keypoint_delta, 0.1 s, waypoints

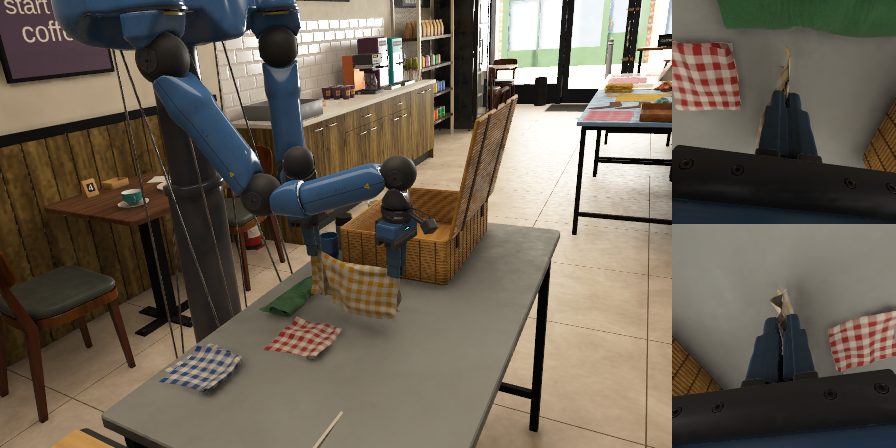R 96 498 1036, -5 100 4, -62 0 -79, 8. L -93 498 1182, 8 99 -7, 61 1 79, 2. Base. Camera 1451, -3 34 94, 100 7 0

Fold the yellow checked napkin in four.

R491503497502502476506499483 L510501507481502484475496477 B500500500
